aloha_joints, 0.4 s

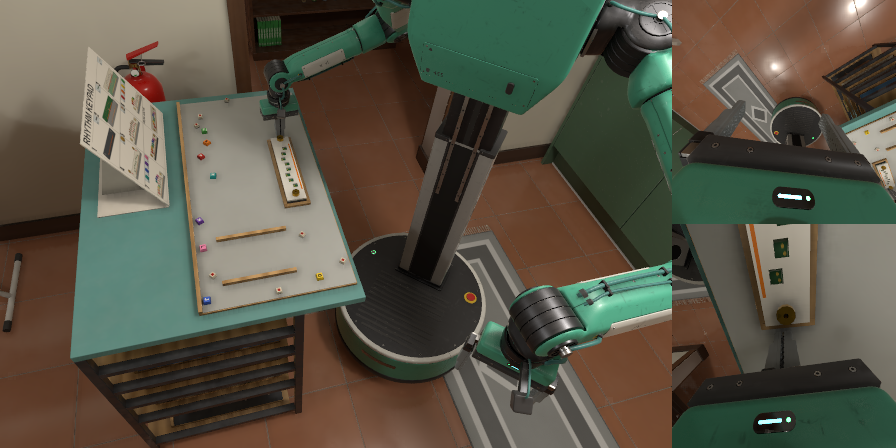R joints -49 7 44 104 -142 71 90, 43 -567 33, 0 0 -100, 75 -67 0, 2. L joints 57 41 -61 93 66 -95 44, 630 245 303, 0 1 -100, 0 -100 -1, 110. Torso joints 888. Base. Camera 1039 115 1063, -57 -26 -78, -48 87 6
[0.990, 0.719, -1.071, 1.617, 1.145, -1.664, 0.765, 1.00, -0.851, 0.127, 0.768, 1.813, -2.482, 1.239, 1.563, 0.02, 0.888, 0.000, 0.000, 0.000]

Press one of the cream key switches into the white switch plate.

[0.990, 0.719, -1.070, 1.616, 1.145, -1.664, 0.764, 1.00, -0.905, 0.139, 0.755, 1.966, -2.477, 1.316, 1.558, 0.00, 0.888, 0.000, 0.000, 0.000]
